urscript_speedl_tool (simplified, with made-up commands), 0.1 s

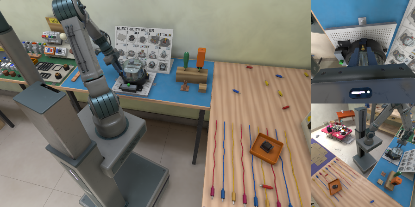R -270 731 1015, 34 94 -9, 25 0 97, 20. Base. Camera 824, -4 72 69, 100 6 0

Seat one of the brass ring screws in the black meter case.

speedl(in_tool([0.003, -0.001, 0.009, 0.01, -0.02, -0.03]), a=5)
rq_move(240)
set_base([0.000, 0.000, 0.00])
